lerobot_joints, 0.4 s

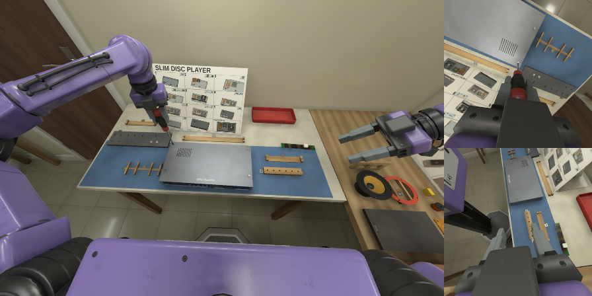R joints 126 101 76 116 -6 -115 -24, 361 -332 259, 2 70 -71, 100 -3 0, 55. L joints 118 52 74 100 -34 -115 -84, 504 238 209, 0 0 -100, -21 98 0, 30. Torso joints 665. Base. Head 2 55. Camera 122 3 590, 57 2 -82, 4 -100 0
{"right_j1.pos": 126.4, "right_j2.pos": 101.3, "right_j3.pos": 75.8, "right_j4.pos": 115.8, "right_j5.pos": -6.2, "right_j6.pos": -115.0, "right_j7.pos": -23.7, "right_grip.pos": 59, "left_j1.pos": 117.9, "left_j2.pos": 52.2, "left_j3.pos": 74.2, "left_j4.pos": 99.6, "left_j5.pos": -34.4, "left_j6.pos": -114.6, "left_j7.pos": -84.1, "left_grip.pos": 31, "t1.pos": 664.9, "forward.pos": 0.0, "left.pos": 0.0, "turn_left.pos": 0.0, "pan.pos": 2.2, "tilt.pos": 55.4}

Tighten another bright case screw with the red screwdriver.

{"right_j1.pos": 126.3, "right_j2.pos": 101.3, "right_j3.pos": 75.8, "right_j4.pos": 115.8, "right_j5.pos": -6.2, "right_j6.pos": -115.1, "right_j7.pos": -23.7, "right_grip.pos": 59, "left_j1.pos": 129.5, "left_j2.pos": 48.4, "left_j3.pos": 59.5, "left_j4.pos": 99.3, "left_j5.pos": -32.3, "left_j6.pos": -105.0, "left_j7.pos": -23.0, "left_grip.pos": 22, "t1.pos": 664.9, "forward.pos": 0.0, "left.pos": -0.1, "turn_left.pos": 0.0, "pan.pos": 2.2, "tilt.pos": 55.4}
